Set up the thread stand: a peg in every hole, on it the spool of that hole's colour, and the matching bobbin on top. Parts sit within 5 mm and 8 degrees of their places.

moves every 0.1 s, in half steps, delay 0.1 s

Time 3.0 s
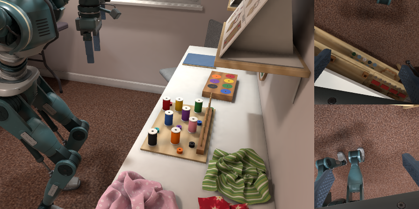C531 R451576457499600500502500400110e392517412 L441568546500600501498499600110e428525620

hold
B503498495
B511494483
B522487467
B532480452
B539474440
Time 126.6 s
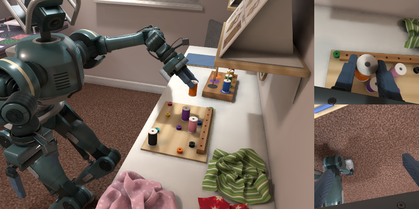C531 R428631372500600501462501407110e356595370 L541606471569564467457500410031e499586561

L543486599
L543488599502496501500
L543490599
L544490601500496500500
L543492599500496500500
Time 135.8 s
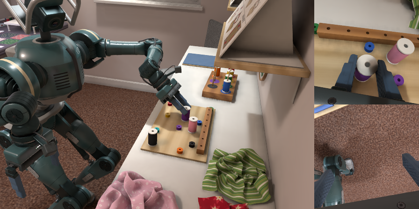C531 R428631372500600501462501407110e356595370 L535629460570564468459500409031e500599553

L514452528
L524446553500498500500
L534450575
L540458587500498500500e485484582
L546466596500496500500e480488584
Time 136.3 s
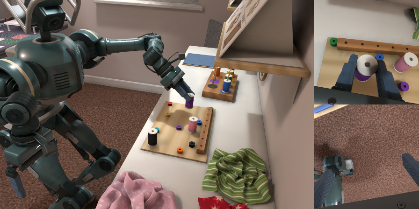C531 R428631372500600501462501407110e356595370 L539618470570564469459500409030e499594562

L546470596500496500500e476488576
L546470596500496500500
L545468598500496500500
L543466597
L544468595500496500500
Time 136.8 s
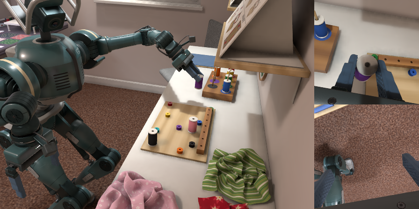C531 R428631372500600501462501407110e356595370 L552609495571564471462500407030e493592582

L546468594
L549470593500496500500
L557478589
L560490577e487500519
L554500554e492496510
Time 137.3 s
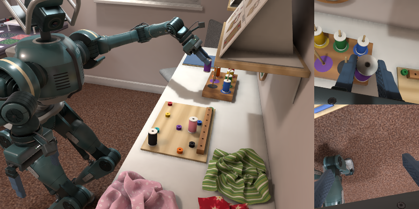C531 R428631372500600501462501407110e356595370 L565601520571564472464499407030e486592594

L538504532501498498500e500498500
L519504513
hold
L501500498500500500500
hold
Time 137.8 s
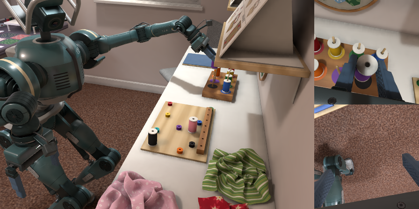C531 R428631372499600501462501407110e356595370 L573602528572564473465500406030e485592595

L501500503
L511500523
L521500543
L525502551
L524502548
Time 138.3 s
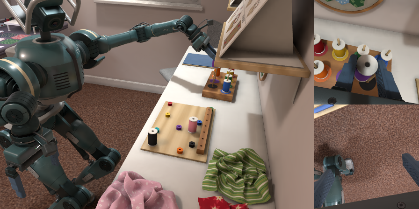C531 R428631372500600501462501407110e356595370 L575602532572564473465500406030e484593596

L516502533
L508504515
L503506505
L501508503
L500510500
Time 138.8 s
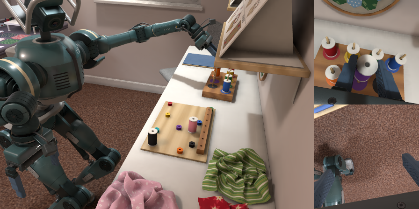C531 R428631372500600501462501407110e356595370 L579603539572564473465499406030e483594598

L499512497
L499524497
L498538499
L500554500
L499560497
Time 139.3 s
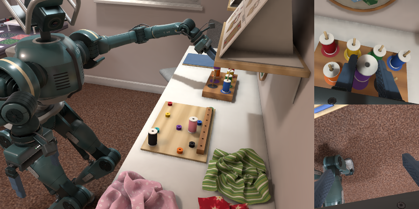C531 R428631372500600501462501407110e356595370 L579609539572564473465499406030e482595599

L497562497
L498554499
L499536497
L501520498
hold
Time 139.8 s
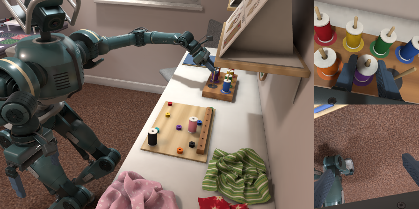C531 R428631372500600501462501407110e356595370 L579623539572564473465499406030e481600601

L500502500
hold
hold
L500500500500500500513
hold
hold
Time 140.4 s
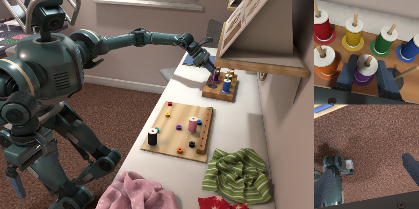C531 R428631372500600501462501407110e356595370 L579623539572564473465499406035e481600601

hold
hold
hold
L490486503
L477472507
L458454505500502500500
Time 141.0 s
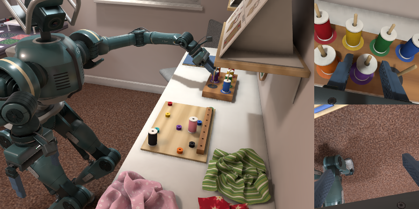C531 R428631372499600501462501407110e356595370 L577622539572564473465499406043e481600601

L445446494
L432450469500504500500e485480514
L425462441500504500500
L426480420500506500500
L431494409499506502500
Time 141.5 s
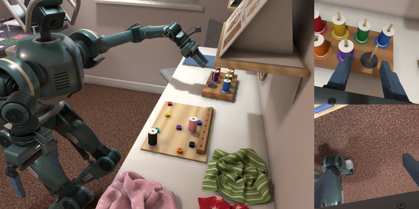C531 R428631372500600501462501407110e356595370 L561610531571564471463500407043e477596605

L437502405499506502500
L440506404500508500500
L441510400500508500500e537490453
L441512400500508500500
L441510400500508500500
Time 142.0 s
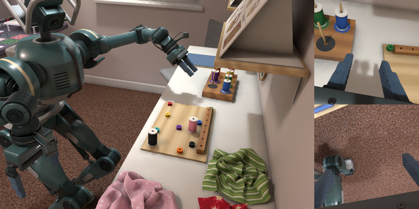C531 R428631372499600501462501407110e356595370 L544611506569564467457500410043e485595597

L440512402499506502500
L440512404499506502500
L438512403500508500500e535490417
L440510404500508500500e531490415
L440510404500508500500e526490410
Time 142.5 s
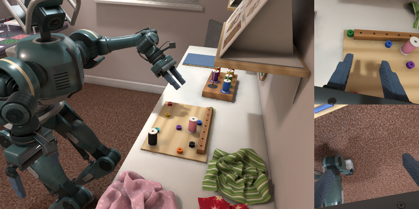C531 R428632372499600501462501407110e356595370 L528614480567564463451500413043e495593577

L438512403500506500500
L439512406500506500500
L439510406500508500500
L437510405500508500500
L437510405500508500500e493492401
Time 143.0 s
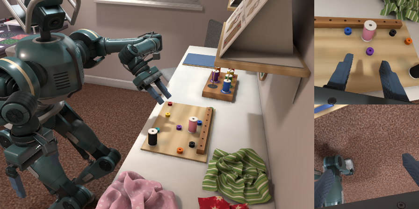C531 R428631372499600501462501407110e356595370 L511617455564564458446500416043e500592551

L439512406500506500500
L444512403500506500500
L451514407500506500500
L469514430500506500500
L486514455
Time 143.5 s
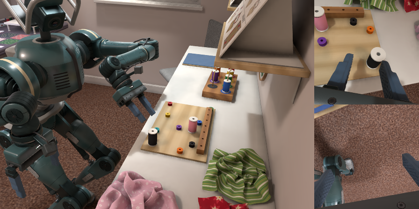C531 R428631372499600501462501407110e356595370 L497620430562564456442500419043e496591525

L497508478
hold
hold
hold
hold
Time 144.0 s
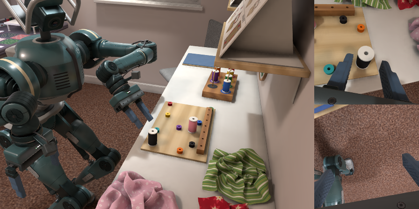C531 R428631372500600501462501407110e356595370 L496622426562564455441500419043e494592519

L510510495
L520522490
L526530486
L525530483
L520524486
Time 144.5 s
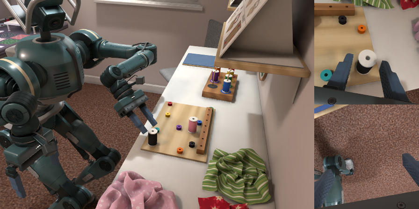C531 R428631372500600501462501407110e356595370 L500626424562565455441500419043e494594519

L514516490
L506510494
L503504497
hold
hold
L500500500500500500483
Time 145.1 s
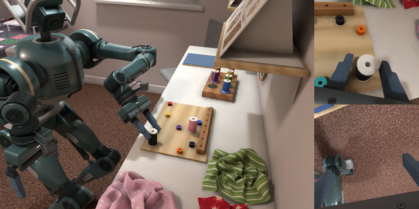C531 R428631372500600501462501407110e356595370 L503630421562564455441500419043e494597518

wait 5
L500500500500500500494
hold
hold
hold
hold
L502484501
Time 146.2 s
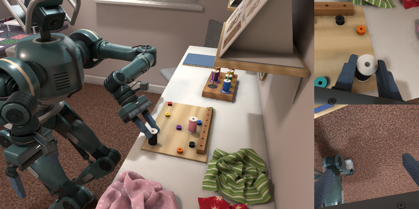C531 R428631372500600501462501407110e356595370 L503630421562564455441500419031e494597518

L504468506
L515452524500498500500
L529448546500496500500
L545450566500494500500
L555462580500494500500e522478579
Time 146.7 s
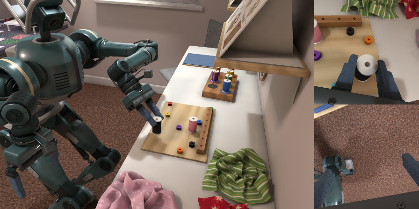C531 R428631372500600501462501407110e356595370 L507619428562564456442500419031e495592523

L559472588500492500500
L558478589500492500500
L558480589500492500500
L560482590500492500500
L560484592500492500500
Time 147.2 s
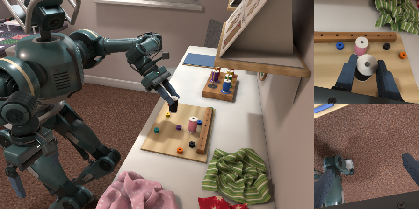C531 R428631372500600501462501407110e356595370 L522613451565564460448500415031e500590545

L558484589500492500500
L560484592500492500500
L560484592500492500500e486498580
L558484589500492500500e483494570
L560482590500490500500
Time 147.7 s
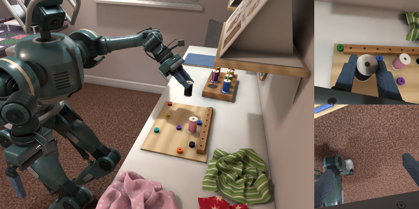C531 R428631372500600501462501407110e356595370 L538608475568564464454500411031e498590567

L560482590500490500500
L558484589500492500500
L560484590500492500500
L562484591500492500500
L562486584500492500500
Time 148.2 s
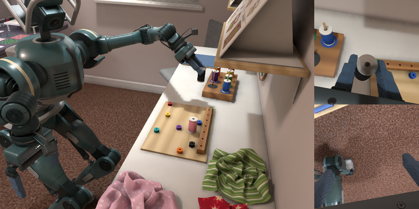C531 R428631372500600501462501407110e356595370 L554603499570564469461499408031e492591583

L561490576500492500500
L552494553
L537500529501496498500
L518502510
hold
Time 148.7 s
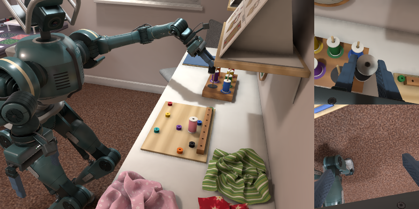C531 R428631372500600501462501407110e356595370 L567602513572564473465499406031e490592589

hold
L512500521
L522500541e490496516
L526500549
L521500543
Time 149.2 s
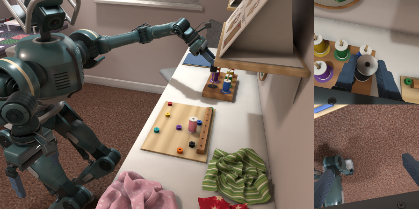C531 R428631372499600501462501407110e356595370 L571602519572564473465499406031e488592590

L514502528
L508504515
L503506505
L499506502
L500508500
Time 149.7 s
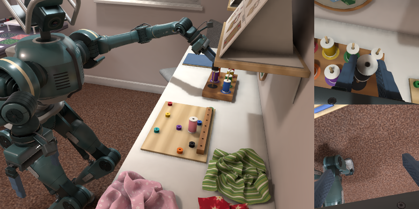C531 R428631372500600501462501407110e356595370 L573603524572564473465499406031e487593593

L500514500
L500526500
L500538500
L500552500
L498562499
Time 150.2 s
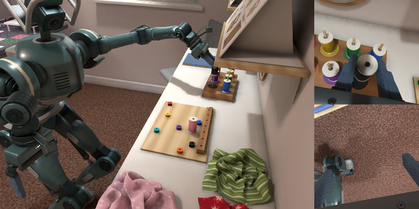C531 R428631372500600501462501407110e356595370 L573610524572564473465499406031e486595594

L499562502502502501500
L498554499
L500536500
L500520500
hold
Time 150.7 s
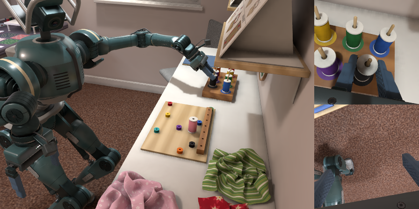C531 R428631372500600501462501407110e356595370 L573623524572564473465500406031e485600596

L500502500
hold
hold
hold
L500500500500500500512
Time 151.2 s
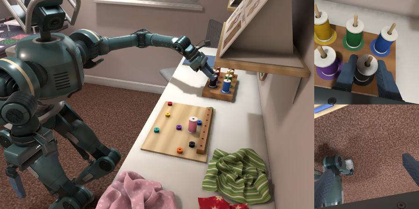C531 R428631372500600501462501407110e356595370 L573623524572564473465500406031e485600596

hold
hold
hold
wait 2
L490486505
L475472506
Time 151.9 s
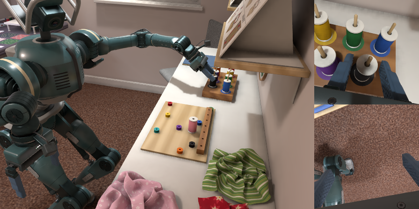C531 R428631372500600501462501407110e356595370 L573623524572564473465500406043e485600596

L450454504499498502500
L427448498499498502487e480478523
L410462484501496503500e483480520
L400484466501494504500
L399506449501494504500
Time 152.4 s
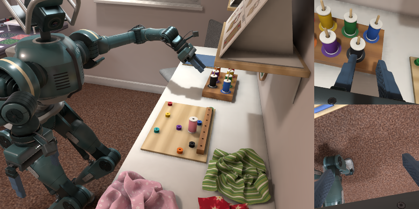C531 R428631372499600501462501407110e356595370 L556613523571565475467500406030e481596601

L404520440503494505500
L408528435503494505500
L410530436501492504500
L412532434501492504500e539492439
L416532431502494507500
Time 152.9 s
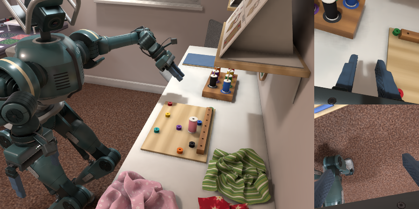C531 R428631372499600501462501407110e356595370 L531619508571568480473500404030e486596595

L423536429502494507500
L430538432501494504500
L457534447501496503500
L480528466
L497516484499498502500
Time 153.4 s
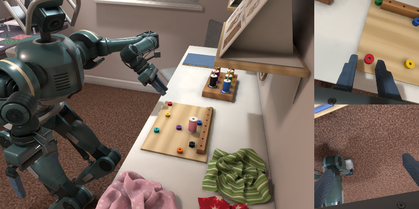C531 R428631372499600501462501407110e356595370 L514627492569571485478500402030e496596574

hold
hold
hold
L511514498
L523526495
L530534493
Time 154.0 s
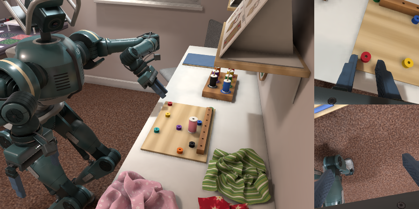C531 R428631372500600501462501407110e356595370 L515630490569571485479500402030e497598571

L527532494
L521526494
L516520497
L509510499
L504504499
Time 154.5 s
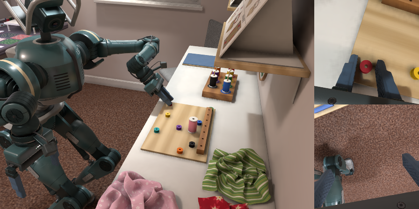C531 R428631372500600501462501407110e356595370 L521637489569571485479500402030e497602572

hold
hold
L498500499500500500486
hold
L500500500
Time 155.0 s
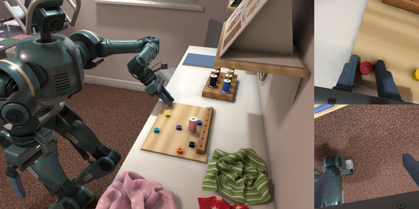C531 R428631372500600501462501407110e356595370 L522638489569571485479500402024e497602572

hold
hold
L500500500500500500494
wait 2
L502486501
L506470506
L522454522
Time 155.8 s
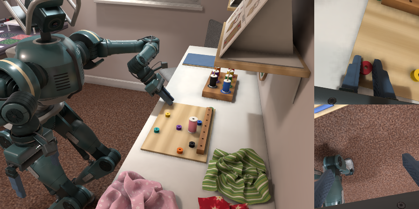C531 R428631372499600501462501407110e356595370 L522636489569571485479500402019e497601572

L540448543e483472549
L556452559e475474568
L565460570
L571466577
L573470577
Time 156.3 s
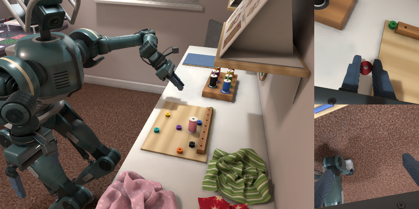C531 R428631372500600501462501407110e356595370 L535624503569571485479500402019e492596584

L573470577501500498500
L575472578
L575472578
L575474578
L574474576
